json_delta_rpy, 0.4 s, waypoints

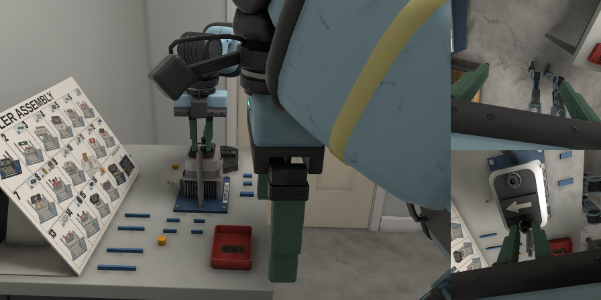R 512 -218 146, 1 0 -100, -100 2 -1, 20. L 411 287 281, 0 0 -100, 0 -100 0, 110. Base. Camera 452 575 471, 1 -92 -39, -100 -1 0

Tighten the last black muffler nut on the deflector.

{"right": {"position": {"x": 0.0, "y": -0.3, "z": -0.1}, "rotation": {"roll": -0.6, "pitch": 0.4, "yaw": 53.2}}, "left": {"position": {"x": 0.1, "y": -0.1, "z": 0.3}}, "base": {"forward": -0.1, "left": 0.1, "turn_left": 0.0}}
